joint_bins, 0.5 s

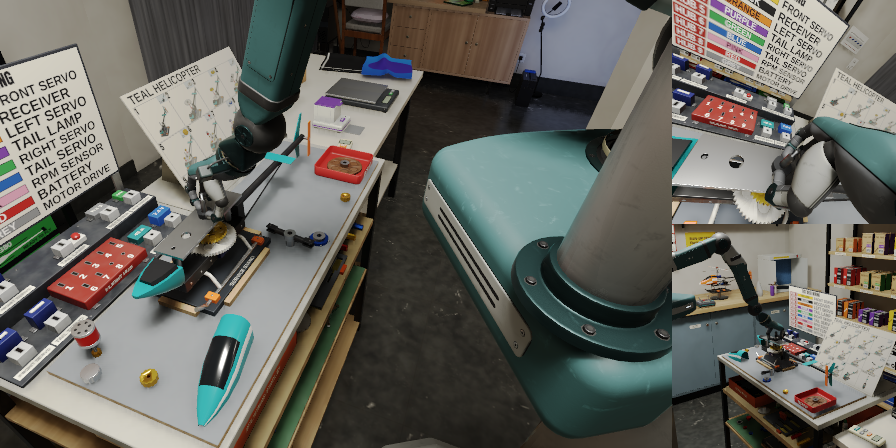R joints -50 61 99 -19 19, 425 468 143, -11 16 -98, 82 57 0, 10, tips 18 29 107, 19 63 109, 6 45 63. Torso joints 873. Base. Camera -188 359 604, 76 -17 -63, -18 -98 5

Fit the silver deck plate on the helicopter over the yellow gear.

128 135 123 126 128 0 128 128 128 128 128 128 128 128 128 128 128 128 128
